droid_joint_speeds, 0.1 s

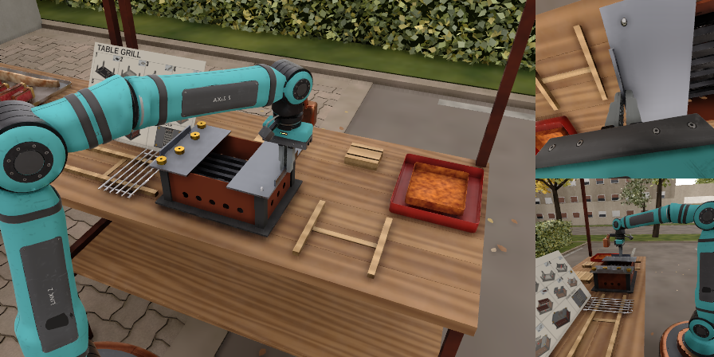R joints 13 1 98 0 81 -30, 657 -142 146, 1 0 -100, -28 96 0, 6. Base. Camera -106 -711 796, 62 52 -59, 64 -77 0

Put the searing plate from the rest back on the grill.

[0.00, 0.00, 0.00, 0.00, 0.00, 0.00, 0.76, 0.000, 0.000, 0.00]
